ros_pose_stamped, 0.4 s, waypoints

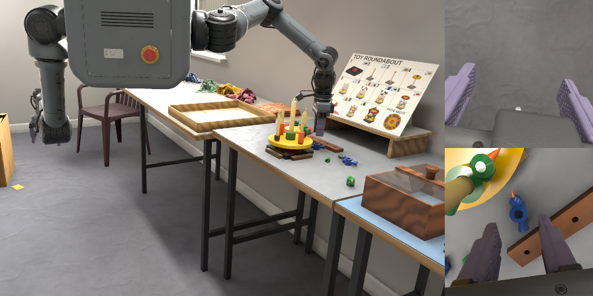R 291 -668 876, 0 0 -100, 99 -11 0, 43. L 479 454 755, 21 11 -97, 1 -99 -11, 94. Base. Camera -1173 -177 1300, 94 -7 -32, -6 -100 4
right_pose: {position: {x: 0.2908, y: -0.6675, z: 0.8760}, orientation: {x: -0.746, y: -0.666, z: 0.000, w: 0.001}}
right_gripper: {position: 0.0425}
left_pose: {position: {x: 0.4789, y: 0.4539, z: 0.7545}, orientation: {x: -0.993, y: 0.000, z: -0.107, w: 0.057}}
left_gripper: {position: 0.0940}
base: {forward: 0.0000, left: 0.0000, turn_left: 0.000}

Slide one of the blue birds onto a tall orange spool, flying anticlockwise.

right_pose: {position: {x: 0.2903, y: -0.6676, z: 0.8585}, orientation: {x: -0.722, y: -0.692, z: -0.001, w: -0.003}}
right_gripper: {position: 0.0455}
left_pose: {position: {x: 0.4790, y: 0.4538, z: 0.7543}, orientation: {x: -0.993, y: 0.000, z: -0.107, w: 0.056}}
base: {forward: 0.0000, left: 0.0001, turn_left: 0.000}
